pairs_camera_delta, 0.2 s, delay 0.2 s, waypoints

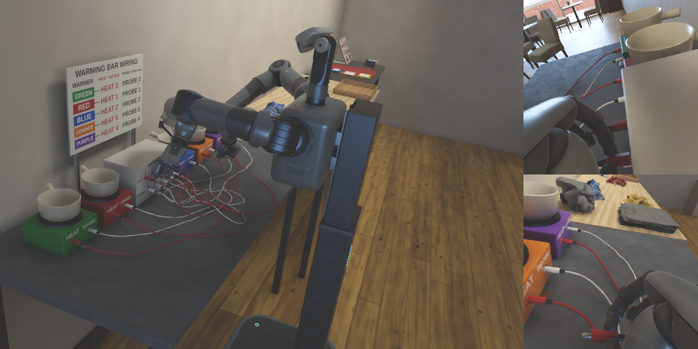R -173 -75 1930, -49 69 53, 60 -18 78, 0, tips 16 34 108, 25 54 109, 6 46 63, -14 43 56. L -380 9 1645, -42 80 42, 4 -45 89, 0, tips 17 -34 107, 25 -55 109, 6 -46 63, -14 -43 56. Base. Camera 827, 13 -90 -41

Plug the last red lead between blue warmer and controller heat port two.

R: position x=+0 y=+1 z=+0 rotation rx=+0.0 ry=+0.2 rz=+0.1 grip=+1 thumb thumb_x=+5 thumb_y=+13 thumb_z=-6 index index_x=-1 index_y=-12 index_z=-8 middle middle_x=+0 middle_y=+0 middle_z=-1 ring ring_x=+0 ring_y=+0 ring_z=+0 | L: position x=-6 y=-3 z=+4 rotation rx=+0.1 ry=+0.0 rz=+0.1 thumb thumb_x=+5 thumb_y=-20 thumb_z=-12 index index_x=-1 index_y=+20 index_z=-15 middle middle_x=+0 middle_y=+1 middle_z=+1 ring ring_x=+0 ring_y=+0 ring_z=+0 | base forward=+0 left=+0 turn_left=+0.0
